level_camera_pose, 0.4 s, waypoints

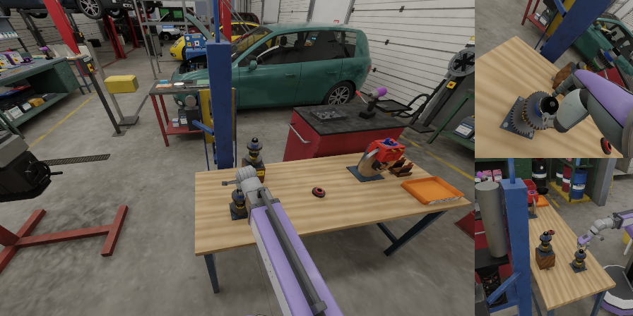R 14 677 589, 1 100 -1, -8 1 100, 21, tips 15 20 122, 15 76 123, 7 36 82, -9 30 74, -18 31 67. Camera 861, 0 63 78, 100 0 0
R503669397501600499492501600021t500500500i500500500m500500500r500500500l500500500

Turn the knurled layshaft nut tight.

R504669397500600500415500553012t500505500i500490500m499501505r500501505l500501503
